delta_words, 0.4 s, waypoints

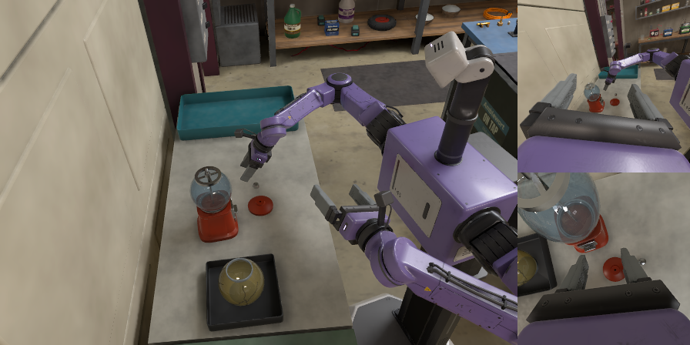R -109 1011 1080, -51 86 -1, -3 0 100, 60. L 127 664 628, -39 7 92, 86 38 34, 94. Base. Camera 1222, -4 69 73, 100 6 0

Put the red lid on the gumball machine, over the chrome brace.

R right 39 down 140 away 22 cw 9 L right 0 B500500500
